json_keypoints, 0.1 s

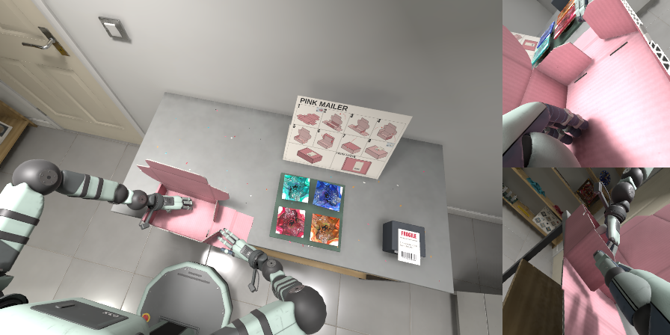R 359 -236 812, 12 33 -94, 36 87 35, 25, tips 47 87 62, 23 121 82, -2 128 86, -15 122 82. L 448 27 813, 2 -2 -100, -42 91 -2, 78, tips 12 6 105, 17 -84 105, 4 -85 105, -11 -85 102. Base. Camera 290 -317 1819, 38 10 -92, 25 -97 0
{"right": {"points": [343.8, -274.9, 924.4, 350.7, -255.1, 804.2, 366.7, -216.4, 819.8], "thumb": [46.9, 87.1, 62.3], "index": [22.7, 120.6, 81.5], "middle": [-1.7, 128.1, 86.3], "ring": [-15.0, 121.6, 82.0]}, "left": {"points": [445.5, 29.6, 933.2, 426.9, 71.9, 812.1, 468.4, -16.9, 814.4], "thumb": [12.5, 6.0, 104.6], "index": [17.5, -84.4, 105.4], "middle": [3.5, -85.0, 104.8], "ring": [-10.7, -85.3, 101.9]}, "base": [0.0, 0.0, 0.000]}

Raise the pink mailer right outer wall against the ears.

{"right": {"points": [301.7, -287.1, 915.9, 314.7, -261.2, 797.4, 334.9, -225.5, 815.9], "index": [22.7, 120.7, 81.4], "middle": [3.4, 129.1, 85.1], "ring": [-15.0, 122.1, 81.6]}, "left": {"points": [444.6, 31.5, 923.0, 427.6, 69.0, 802.9, 462.8, -6.2, 803.1], "thumb": [13.5, 1.7, 106.0], "index": [17.4, -84.3, 105.4], "middle": [3.2, -84.3, 106.2], "ring": [-10.6, -85.0, 101.6]}, "base": [-0.1, 0.1, 0.000]}
